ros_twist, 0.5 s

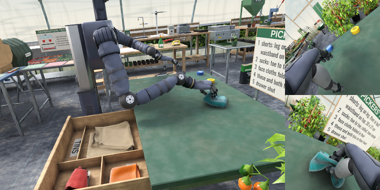R 625 -283 866, 49 1 -87, 83 -30 47, 8, tips 17 32 125, 25 54 127, 4 56 126, -12 49 121, -28 49 109. L 524 204 908, 26 0 -97, -97 -1 -26, 88, tips 15 5 124, 21 -98 126, 4 -99 126, -13 -99 122, -27 -99 105. Base. Camera 139 -1234 1317, 8 92 -38, 99 -13 -9

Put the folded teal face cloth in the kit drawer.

right_twist: {linear: {x: -0.018, y: -0.012, z: 0.054}, angular: {x: -0.03, y: -0.06, z: -0.06}}
right_gripper: {position: 0.000}
right_thumb: {thumb_x: -0.002, thumb_y: -0.014, thumb_z: 0.006}
right_index: {index_x: 0.000, index_y: 0.004, index_z: 0.003}
right_middle: {middle_x: 0.000, middle_y: 0.002, middle_z: 0.002}
right_ring: {ring_x: 0.000, ring_y: 0.000, ring_z: 0.000}
right_little: {little_x: 0.000, little_y: 0.000, little_z: 0.000}
left_twist: {linear: {x: 0.000, y: 0.000, z: 0.000}, angular: {x: 0.00, y: 0.00, z: 0.00}}
left_gripper: {position: 0.088}
left_thumb: {thumb_x: 0.000, thumb_y: 0.000, thumb_z: 0.000}
left_index: {index_x: 0.000, index_y: 0.000, index_z: 0.000}
left_middle: {middle_x: 0.000, middle_y: 0.000, middle_z: 0.000}
left_ring: {ring_x: 0.000, ring_y: 0.000, ring_z: 0.000}
left_little: {little_x: 0.000, little_y: 0.000, little_z: 0.000}
cmd_vel: {linear: {x: 0.000, y: 0.000}, angular: {z: 0.000}}
